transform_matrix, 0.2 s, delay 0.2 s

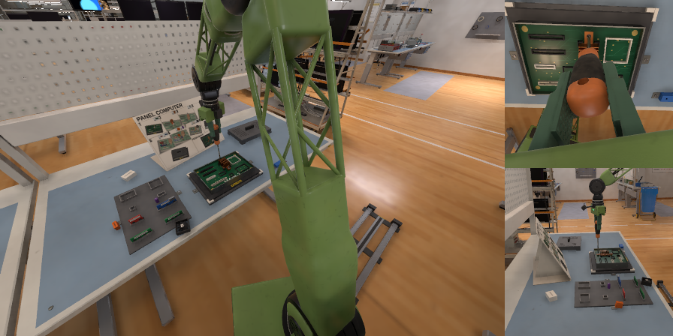R 739 237 209, 1 0 -100, 73 -68 1, 31. Base. Camera 23 181 618, 74 -12 -66, -16 -99 0
matrix: 0.680 0.733 0.007 0.739 0.733 -0.680 -0.003 0.237 0.002 0.007 -1.000 0.209; gripper: 0.031
base: 0.000 0.000 0.000

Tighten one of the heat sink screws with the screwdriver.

matrix: 0.082 0.997 -0.003 0.739 0.997 -0.082 -0.001 0.238 -0.001 -0.003 -1.000 0.210; gripper: 0.021
